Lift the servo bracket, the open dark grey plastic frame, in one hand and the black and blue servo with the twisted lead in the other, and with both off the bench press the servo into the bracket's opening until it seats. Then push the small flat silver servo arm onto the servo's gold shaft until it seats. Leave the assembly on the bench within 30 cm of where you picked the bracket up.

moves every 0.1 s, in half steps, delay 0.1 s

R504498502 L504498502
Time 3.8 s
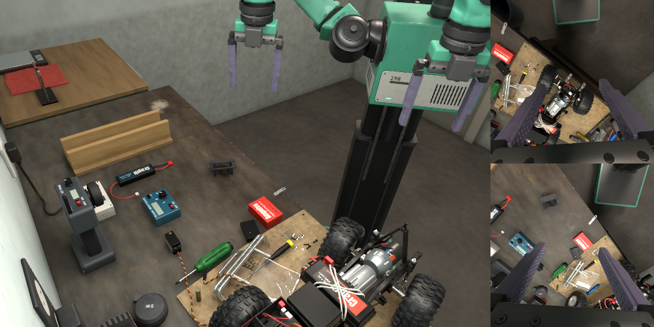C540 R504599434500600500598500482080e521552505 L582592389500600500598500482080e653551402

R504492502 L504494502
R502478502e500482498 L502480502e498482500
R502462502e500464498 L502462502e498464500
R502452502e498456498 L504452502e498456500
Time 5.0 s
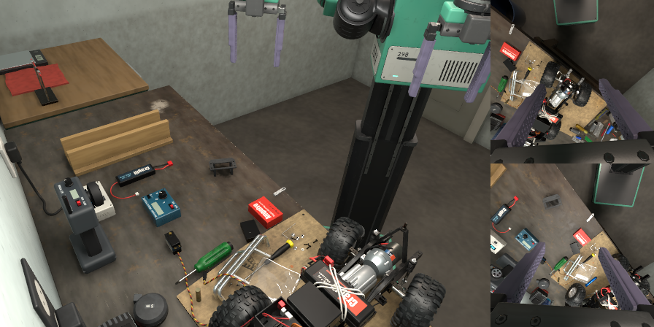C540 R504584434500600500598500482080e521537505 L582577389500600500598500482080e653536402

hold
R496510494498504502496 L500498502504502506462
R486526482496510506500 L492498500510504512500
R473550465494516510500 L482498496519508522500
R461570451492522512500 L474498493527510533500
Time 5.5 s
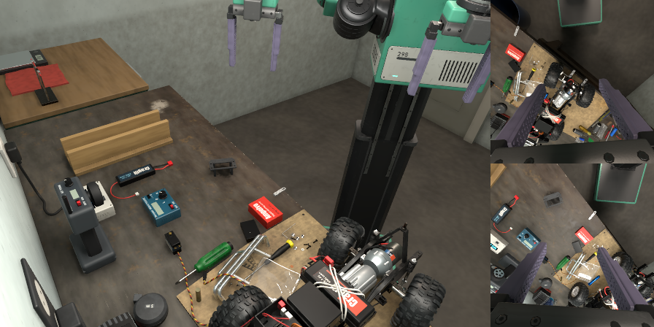C540 R503587432498600499598502478076e520537505 L581577389496600504598505481071e654537401

R455580443490528512500 L470498493531512541500
R453584441488528514500 L468496493531512543500
R453584443486528516500 L468494495531512545500
R453584445484528514500 L468492497531512547500
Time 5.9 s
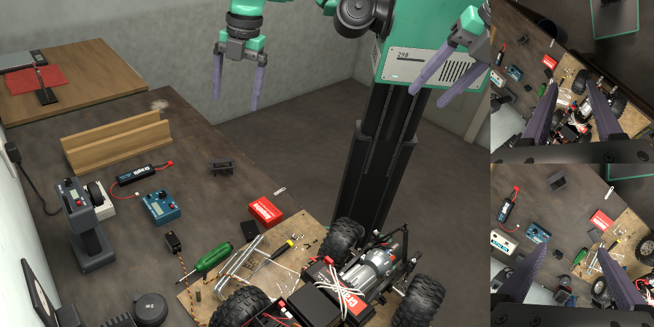C540 R493604420489599494591508460076e515538497 L574577387470592527590536477042e658546397

R453584443482528514500 L468492495529510547500e510548486
R451584441482528514500 L468492495527510547500
R451584441482528512500 L470488493527508547500
R451584441482528512500 L470488491527508547500
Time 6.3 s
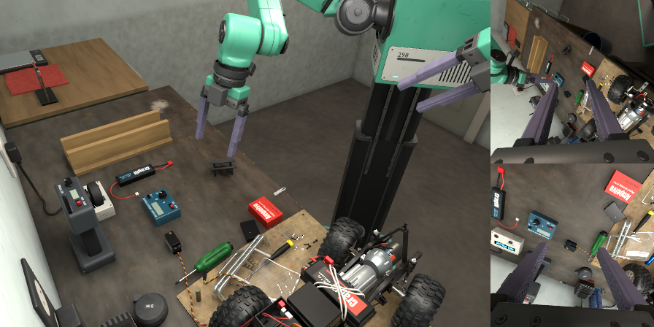C540 R483620409479597487582510443076e508545487 L567576386447571546573566481042e661558393

R451584441480528511500 L472488489527508549500
R451582441478526511500 L472488491527506549500
R451580445478526511500 L474488491525504547500
R455574451480526509500 L480488493523502543500
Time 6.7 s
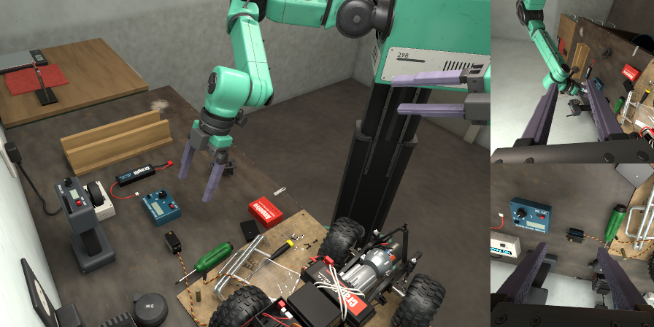C540 R471642394468592479566506425076e501568478 L560573383429533562539592496042e658571392

R469556463486518508500 L488490496517500532500
R485534476490510506500 L494494496509500520500
R496512490 L500494500504500510500
R500500500498502504500
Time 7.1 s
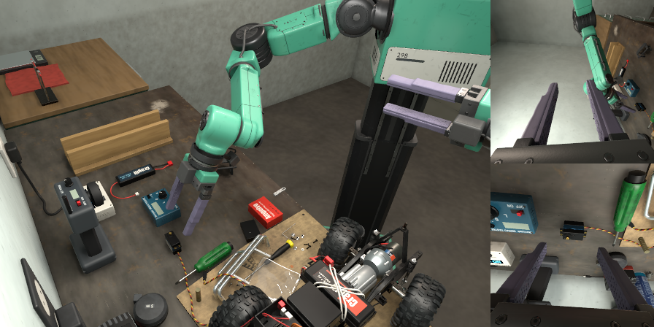C540 R463655385461589475554500416076e505591472 L555571381425506566515599508042e654579393

hold
R502498502
hold
hold
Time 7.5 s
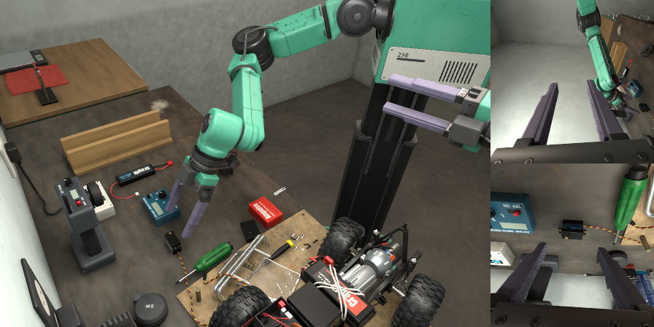C540 R463655385459588475554500416076e505592472 L555571381425505566514599508042e653579393

R502496502 L506498504
R502494504
hold
L504496504
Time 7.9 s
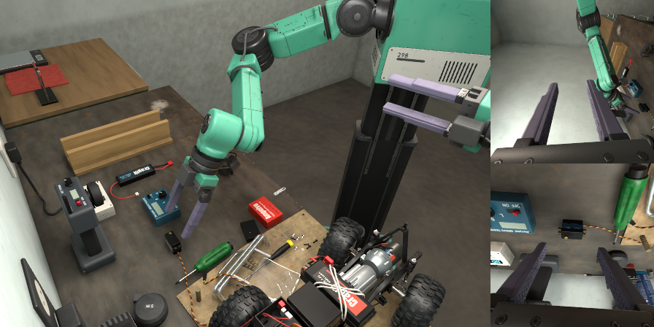C540 R463655385459588475554500416076e505592472 L556571381425505566514599508042e654579393

hold
hold
R500508500
R498522500500498500500
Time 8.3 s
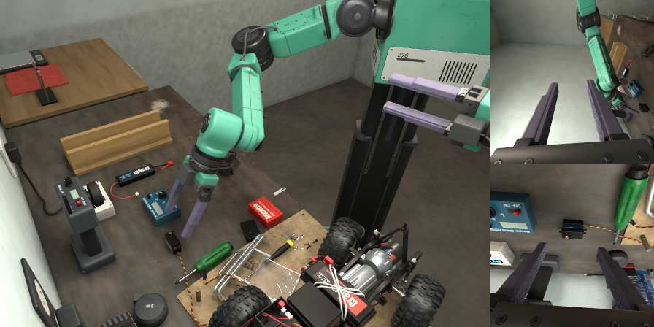C540 R463655385459588475554500416076e505592472 L556571381425505566514599508042e654579393

R494534498498496500500
R490540496498496500500
R490536496
R494530496500498500500
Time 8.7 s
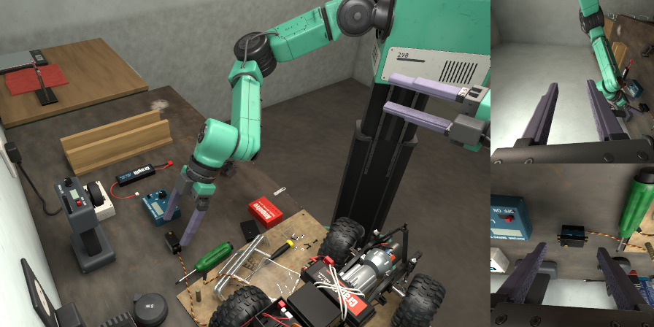C540 R461662384460588473555500417076e507596470 L556571381425505566514599508042e654579393

R498520498
R500512500
R500506502
hold
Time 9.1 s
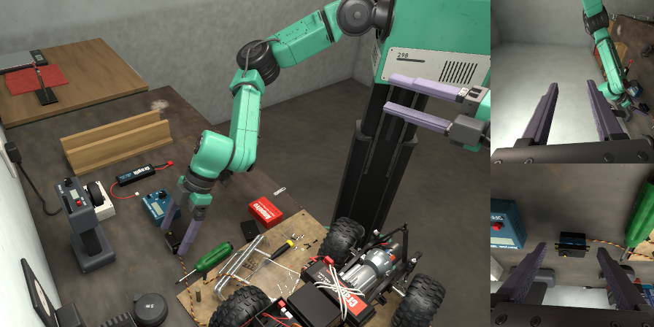C540 R460668383461588473556500417076e509599468 L556571381425505566514599508042e654579393

hold
R504496502500500500460
R504496502500500500460
R502496502500500500460
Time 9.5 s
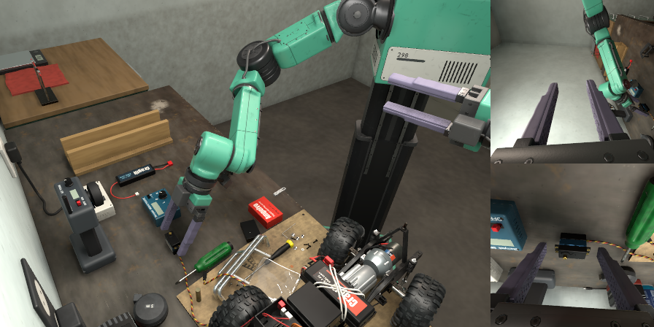C540 R460668383461588473556500417074e509599468 L556571381425505566514599508042e654579393

R502496502500500500460
R502496502498500500490
R502496502498500500490
R502498502500500500490
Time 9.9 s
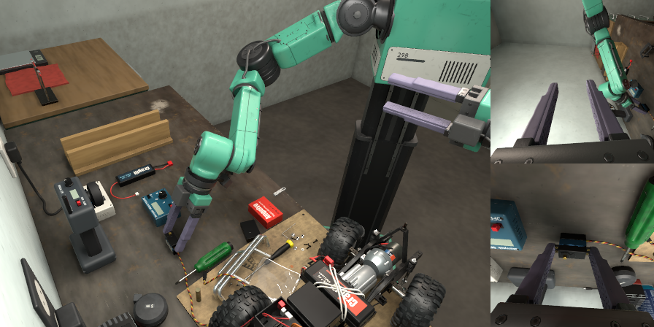C540 R460668383461588473556499417051e509599468 L556571381425505566514599508042e654579393

hold
hold
hold
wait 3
R506498502
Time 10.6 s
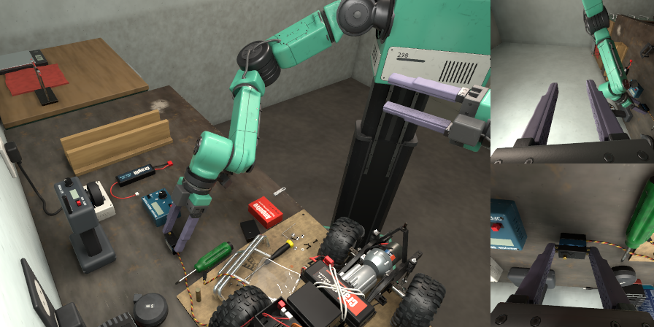C540 R460668383461588473556499417051e509599467 L556571381425505566514599508042e654579393

hold
hold
hold
R502484502
R502468500
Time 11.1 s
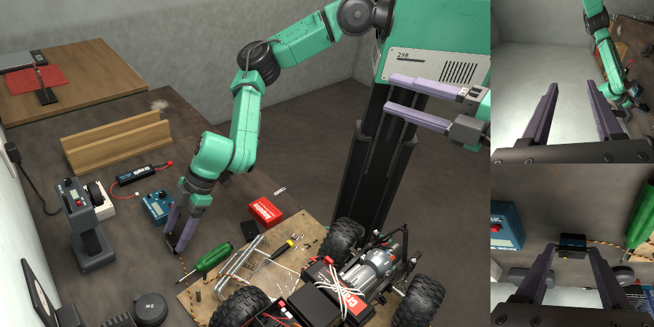C540 R460668383461588473556499417051e509599468 L556571381425505566514599508042e654579393

R504448494498498500500
R509430480496492498500
R513422454490484494500
R520426428486478490500
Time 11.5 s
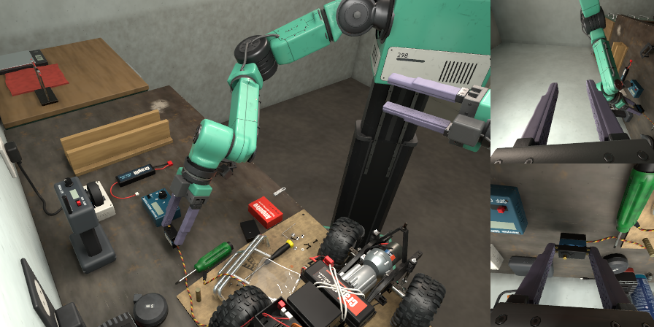C540 R460660381462588472557499418051e507595468 L556571381425505566514599508042e654579393

R524430413482472488500
R524430407480470489500
R524428407478470489500
R528428413478470489500
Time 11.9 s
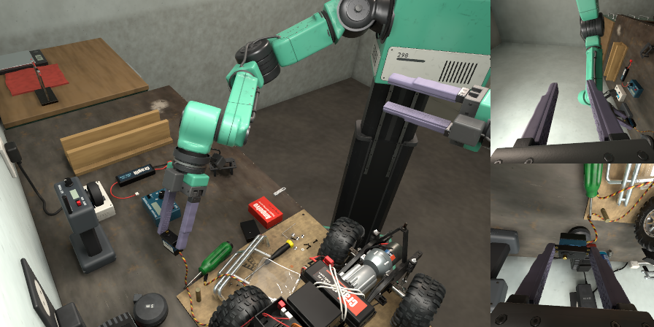C540 R465643362477586454572483433051e508595458 L556571381425505566514599508042e654579393

R536422429474466489500
R543414449470462489500
R553406475464460489500 L504498506
R560402500460458489500
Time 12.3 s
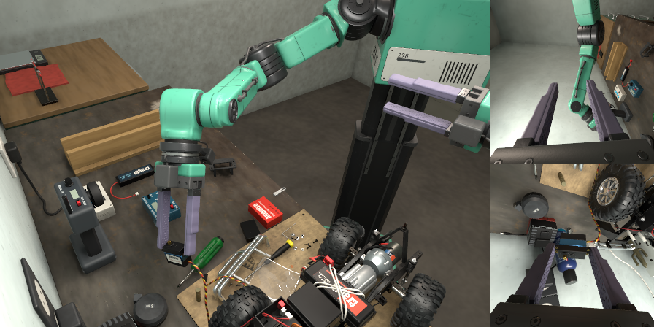C540 R472627346499577436584466458051e510591448 L556571381425505566514599508042e654579393

R561410522456456489500
R561424540456456489500e483500558
R558448561456460489500e484502576
R558468579456462491500 L502500502
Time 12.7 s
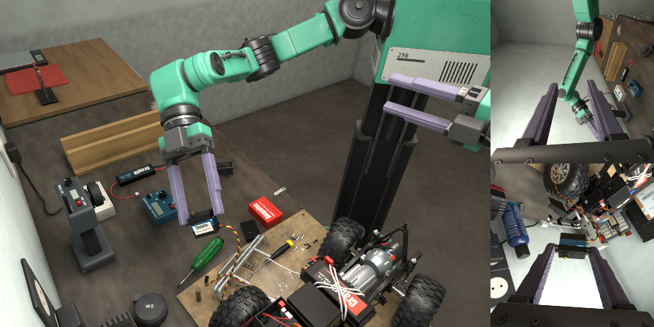C540 R484608348528552419588452499051e506591459 L556571382425505566514599508042e654579393

R560476594454464491500 L494508510500498502500
R559478604450464491500 L479518521
R557480609448466491500 L459536535500494504500
R555482611448468489500 L439552546502492508500
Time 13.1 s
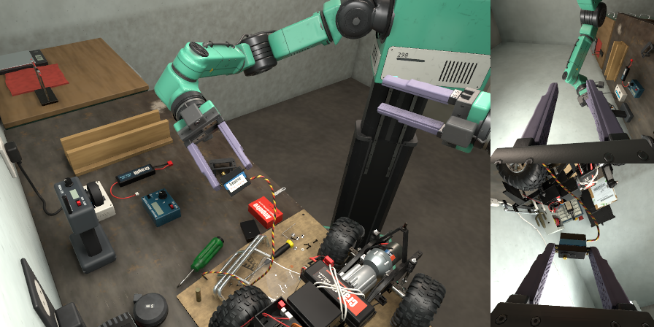C540 R496602367552520417580454539051e508599477 L553573383424505565513599508042e654581394

R555482613446472489500 L431558552502490508500
R555482613444474489500 L427560554500490508500
R555484609444476489500 L429560554500490508500e465536521
R551484603446478489500 L431558552500490508500e463532523
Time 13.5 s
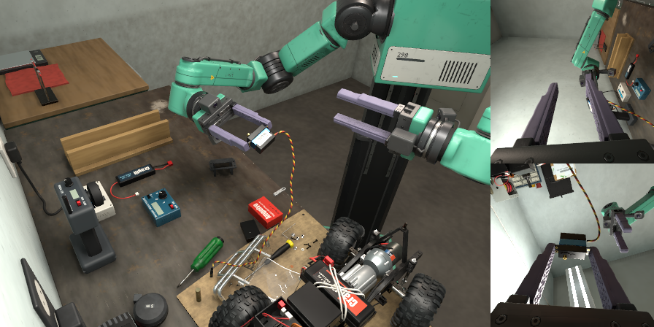C540 R507597391568483428566471569051e521614484 L538585394420500560507599510042e649591397

R540488583460482491500 L447546539500492506500
R529494557474488493500 L467530525500494504500
R517498528486494496500 L486514514
R510498510
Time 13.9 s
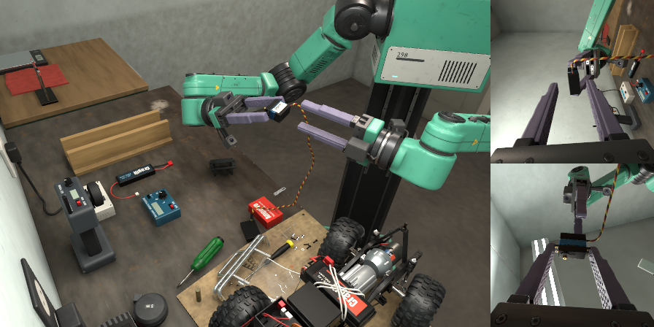C540 R514595407573460444557489581051e531621486 L526595402418496556502599510042e642597402

R506498502500498500500
hold
hold
hold
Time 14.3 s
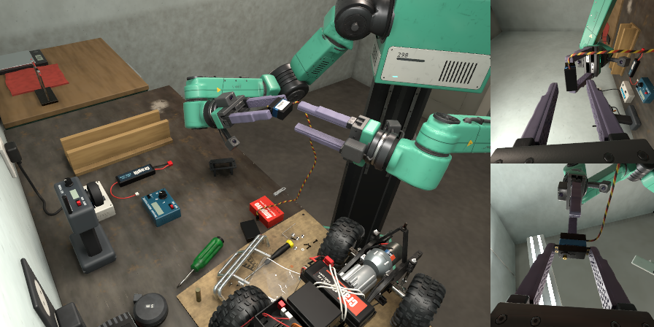C540 R516595409573457447555492583051e531622485 L525596403417496556502599510042e642597402

hold
hold
hold
hold
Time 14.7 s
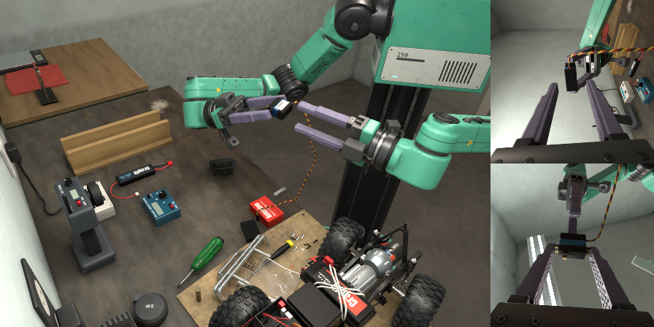C540 R515595409573457447555492583051e531622485 L525596403417496556502599510042e642597402

hold
L494498506
L486496512502498502500
L478496517502498504500
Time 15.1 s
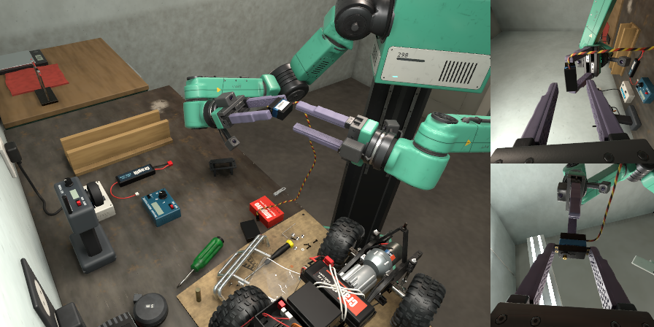C540 R516595409573457447555492583051e531622485 L524596403417496555502599510042e641597402

L476496519
L482496516
L490496510
hold
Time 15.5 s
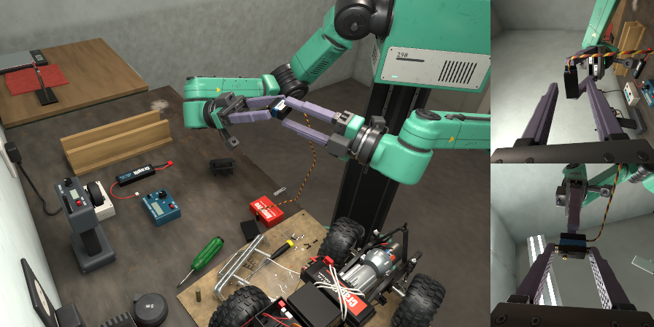C540 R515595409573457447555492583051e531622485 L519596406417494555500599511042e637597404

hold
L504498502
hold
L502498504500500502460
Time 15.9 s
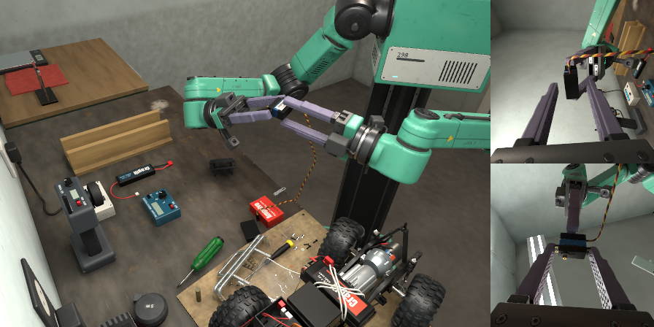C540 R516595409573457447555492583051e531622485 L518596406417494555500599511042e637597404

L502498504500500502460
L504498502500500500463
hold
hold
L504498502
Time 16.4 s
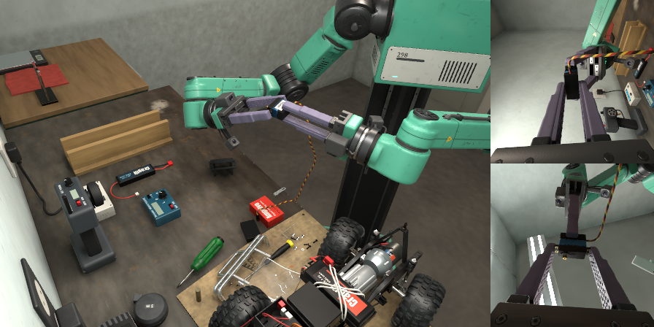C540 R516595409573457447555491583051e531622485 L518596407417493555499599511019e636597405

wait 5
R502498502500500500520
hold
hold
hold
hold
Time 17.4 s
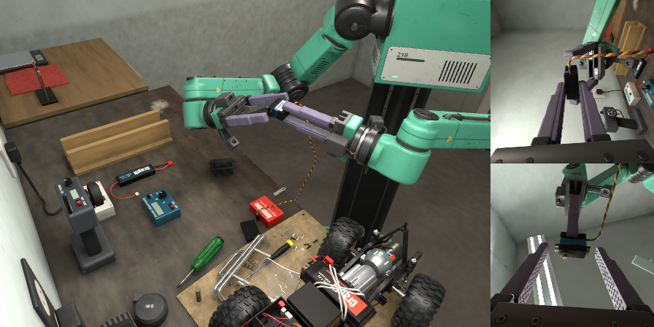C540 R515595409573457447555491583071e531622485 L518596407417494555500599511019e637597405

hold
R502500506e494494504
R496502510
R484510516
R473518525
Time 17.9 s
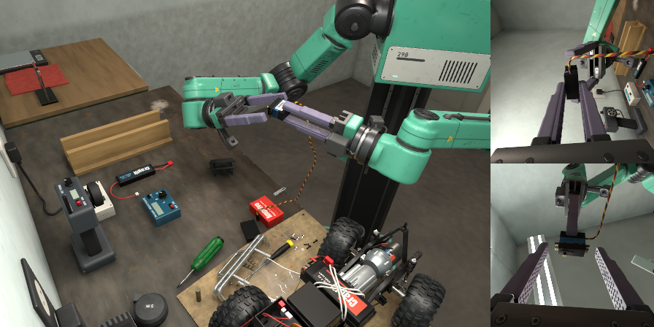C540 R514596410573457447555491583071e531621486 L518596407417494555500599511019e637597405

R471532531506508502509 L502498504500500498500
R479550533512518502500 L504496504500498490500
R489568540520526505500 L506494506499496480500
R497582542528534509500 L508494508499496470500
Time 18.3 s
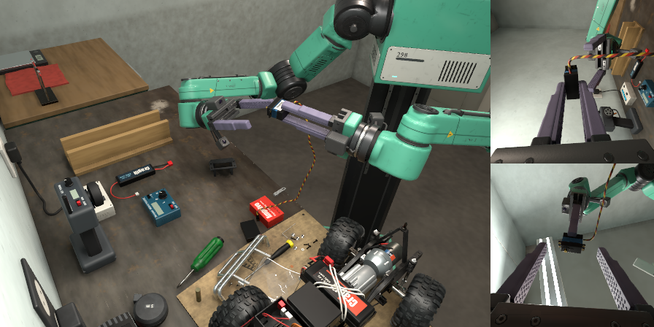C540 R508603416569460440561488579076e531620489 L518596407416496554503599511019e637596404

R491588546532536515500e546496567 L508492510499494460500e517430466
R477590549535534523500e532486561 L508492510497492454500e511408466
R465590553537530529500e521482549 L508494510497490450500
R457588555539526531500e513480538 L506492508499486450500
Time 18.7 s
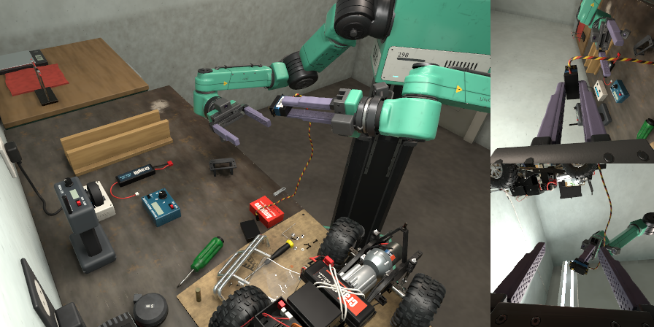C540 R504625427552488415583480553080e541620503 L519595409417525549535593511019e641582397

R453586557539524531500e509480534 L508492508499484452500
R453586559539522533500 L510492508497482454500
R454582559539522533500 L512490506495482456500
R456578559539520531500 L512490506495482460500
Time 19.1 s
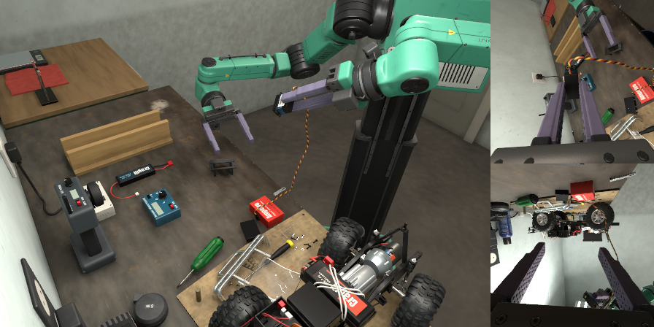C540 R493645440534525409594489532080e544616511 L520593410426555539564575515019e639560397

R465564549533516525500 L510492506497484470500
R477542533522512517500 L506494504499488480500
R490522518512506510500 L504496502498494490500
R498508506506502504500
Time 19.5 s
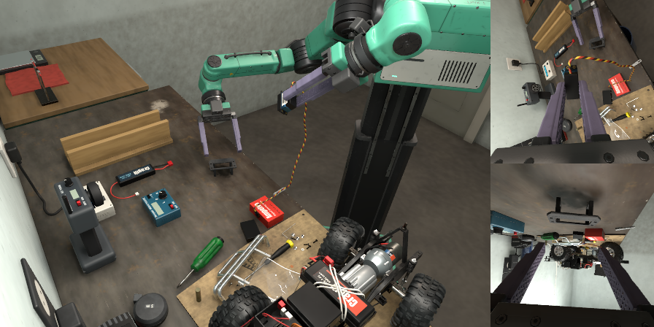C540 R486657449518548414598499521080e547614514 L521592411436570530577561521019e635549402

R502500500 L504498500500500500500
hold
hold
hold
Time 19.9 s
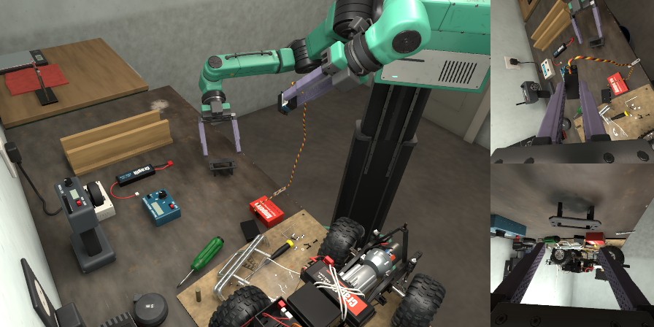C540 R485658449518549415598500520080e547614515 L522592410436571530577560521019e634548402

R502512500500502500500
R502526498
R504536496500502500500
R504538494500502500500
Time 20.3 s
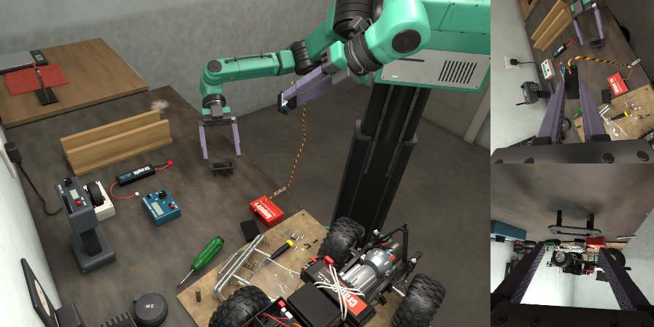C540 R485661449517549415598500519080e547614514 L522592411436571530577560521019e634548403

R504530496
R504520498
hold
R502500502
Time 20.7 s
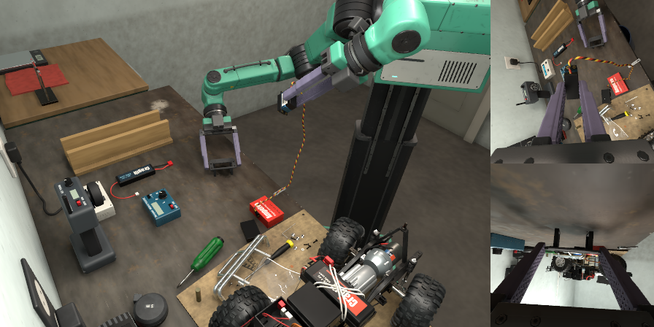C540 R486668448516549414598500519080e547616511 L521592411436571530577560521019e634548402

R502498502500500500460
R502498502500500500460
R502498500500500500460
R502496500500500502460
R502496502500500502490
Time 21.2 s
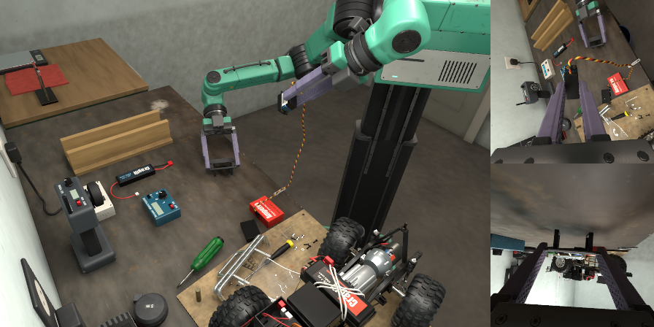C540 R486668448516549415598500519073e546616511 L522592411436571530577560521019e634548402

R502498502500500500490
R502498502500500500490
hold
R504498502
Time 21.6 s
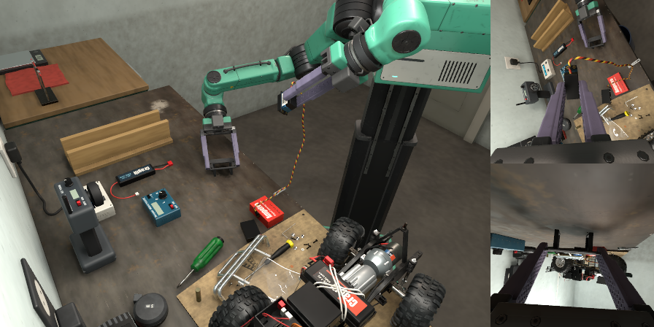C540 R486668448516549415598500519073e547616511 L522592411436571530577560521019e634548402

hold
hold
hold
R502486502 L506500502
R502470500 L508502500
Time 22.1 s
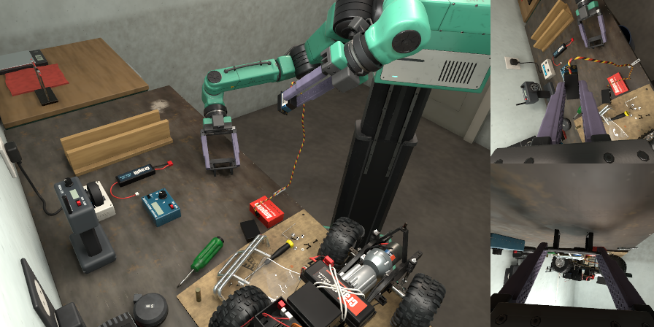C540 R486668448516549415598500519073e547616511 L522592411436571530577560521019e634548402

R512452492506494504500e503482520 L512504498
R522440483514486510500 L516506498
R537438469526474517500 L518506496
R549442457533462521500 L518508494
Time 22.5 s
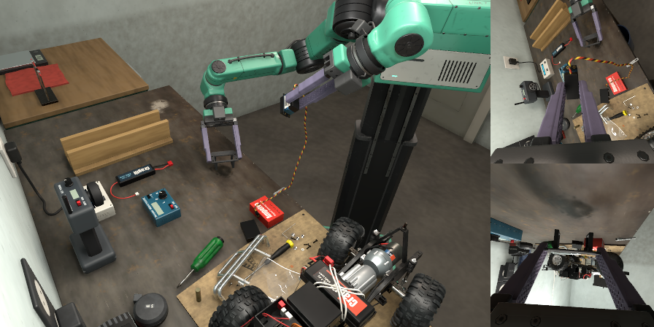C540 R487661446517553417598502522073e548613515 L523593410436571530577560521019e636548401

R555446453535454523500e456480499 L516510496
R553446453535452521500e438484482 L516510494
R551442453536450519500 L516508494
R553442455536448515500 L516508496
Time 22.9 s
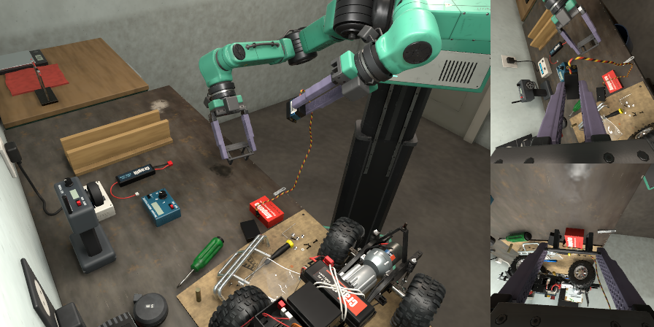C540 R497648437528575440586508550073e539607516 L526596409436571530577560521019e639549400

R555442455534448511500 L518508498
R553440455534446507500 L518508496
R553438457534446503500 L518508494
R551438457532446501500 L518510496
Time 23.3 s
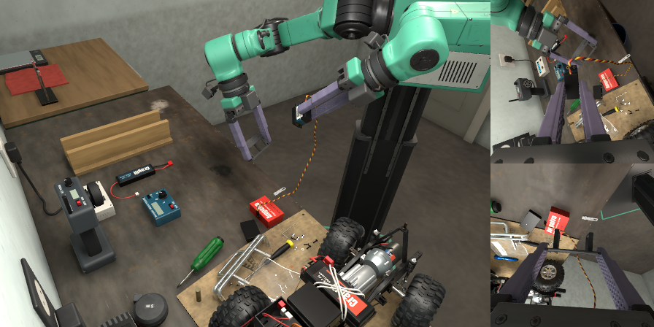C540 R510634425537591482555495583073e516596504 L530598407436571530577561521019e642549399

R549438457530446497500 L518510496
R547438461528450495500 L514510498
R539446467524460493500 L506512502e498498502
R531460475516472492500 L498516506500498502500e490500502
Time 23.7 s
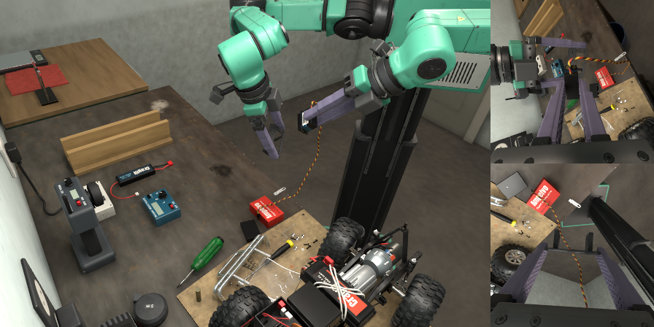C540 R520622416537591520518472594073e501570479 L532601406436571530577560521019e645550397

R518478486508484494500e507462450 L492514510
Re503494478 L492510512
R502498504 L494506508
hold
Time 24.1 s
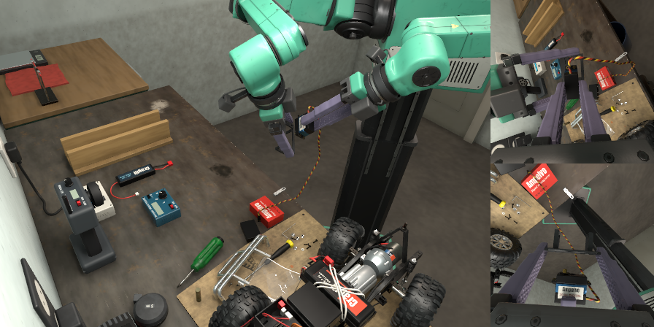C540 R524616412537587534503463593073e502558467 L531604407435570529576561522019e643550398

hold
hold
hold
L504498502
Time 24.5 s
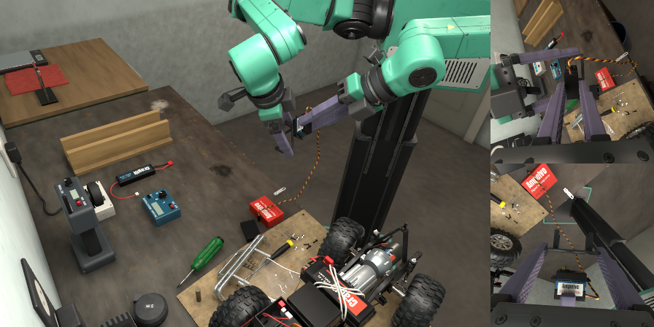C540 R524616412537587533504463593073e502558467 L530605407435570529576561522019e643551398

hold
L502502506504504500500
L500514508512512502500
L498520508518516504500
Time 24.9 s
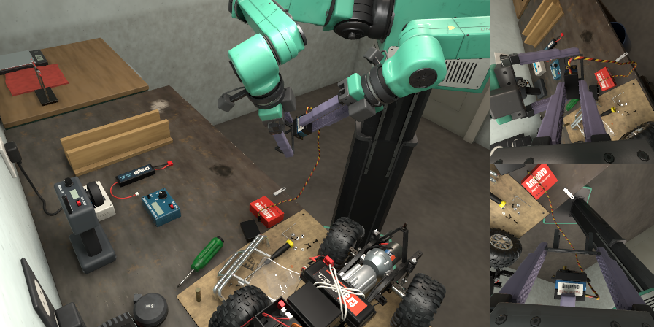C540 R524616413537587533504463593073e502558467 L530605407436570531577561522019e643552398

L496516504518516504500
R502498500 L496510504514512504500
L498504506508506502500
L500500506504502502500
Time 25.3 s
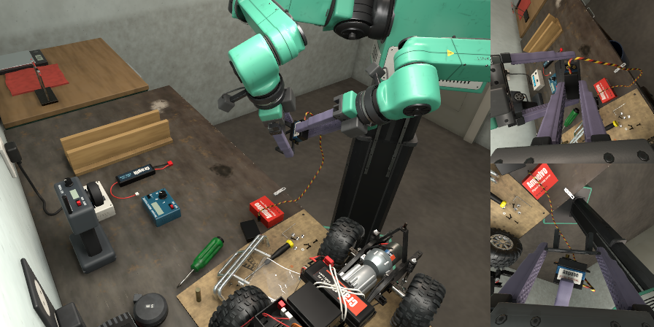C540 R524616412537587533504463593073e502558467 L529609408438564545577560521019e639564397

L502498504
hold
hold
hold
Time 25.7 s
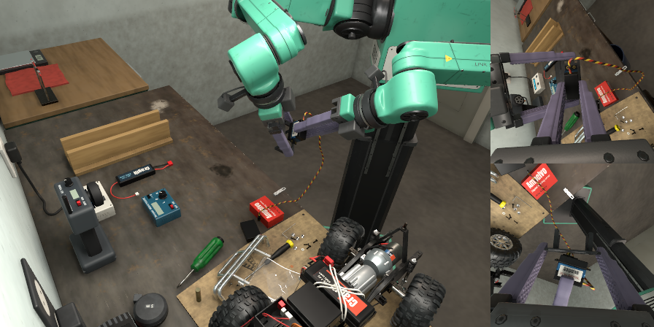C540 R524616412537587533504463593073e502558467 L528609408438562548577560521019e638565397

L500500502
hold
L498504506
L494508506
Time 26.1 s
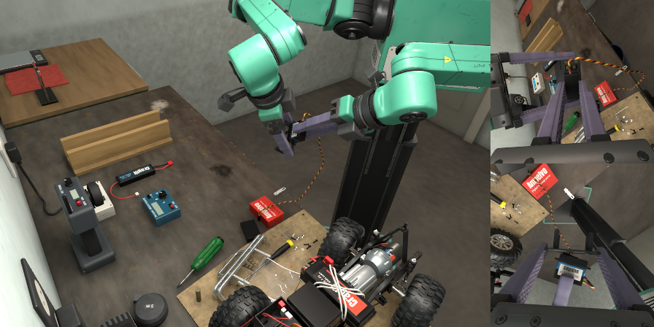C540 R524616412537587533504463593073e502558467 L528610408438562548577560521019e638565397

L492508506
L494508506
L496508504
L498506500
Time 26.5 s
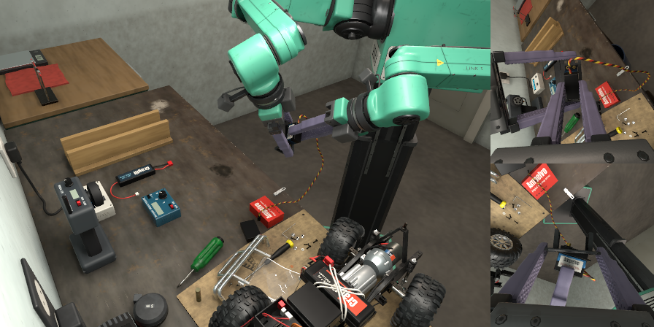C540 R524616412537587533504463593073e502558467 L526612409438562548577560521019e636567398

L498506500498500500500
L498506504496498498500
L496504508496496498500
L498502510496496500500
